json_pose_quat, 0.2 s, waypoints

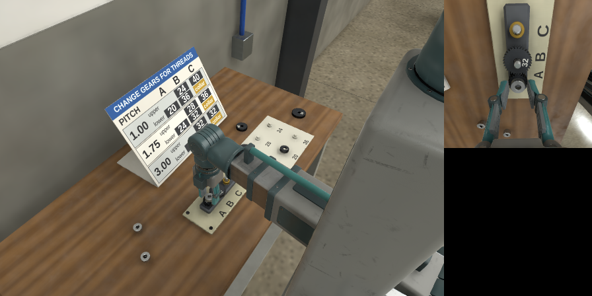R 124 530 67, 0 0 -100, 2 -100 0, 34. Camera -281 200 833, 56 39 -73, 58 -82 1
{"arm": {"position": [0.124, 0.530, 0.067], "rotation": [0.001, -1.000, -0.011, 0.001], "gripper": 0.034}}

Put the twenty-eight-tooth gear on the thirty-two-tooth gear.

{"arm": {"position": [0.124, 0.531, 0.080], "rotation": [0.001, -1.000, -0.012, 0.001]}}
